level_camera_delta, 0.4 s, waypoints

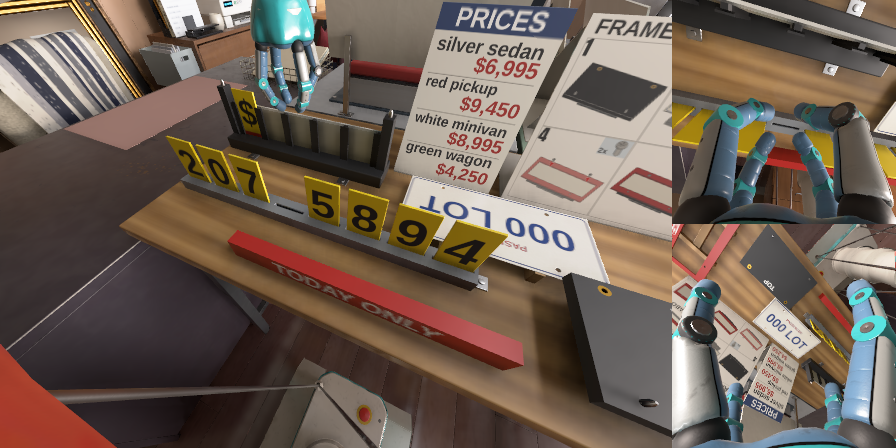R 377 -174 32, 0 100 0, -91 0 41, 126, tips 0 -73 123, 72 0 123, 0 72 123, -72 0 123. L -71 152 393, 0 100 0, 82 0 57, 28, tips 0 21 123, 20 0 123, 0 -20 123, -21 0 123. Base. Head 24 50. Camera 322, 0 77 64, 100 0 0

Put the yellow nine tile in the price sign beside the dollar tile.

R500500500500500500500 L546501452500552500501t500500500i500500500m500500500r500500500 B500500500
